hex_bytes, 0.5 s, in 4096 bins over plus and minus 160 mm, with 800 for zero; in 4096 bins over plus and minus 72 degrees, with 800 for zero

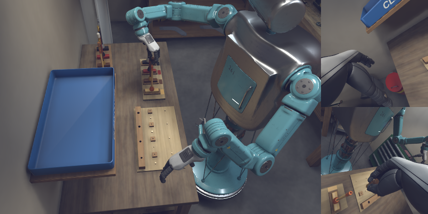R -9 816 973, 0 100 0, 67 0 -74, 4, tips 15 38 124, 24 56 125, 6 58 125. L 92 812 380, 0 100 0, 91 0 43, 96, tips 15 12 123, 21 -106 124, 4 -106 125. Base. Camera 1104, 3 77 63, 100 -4 0

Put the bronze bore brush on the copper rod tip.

8EE70480D7FC80171CFFF800800800800800800800800800800800800800800800000800800800800800800800800800800800800
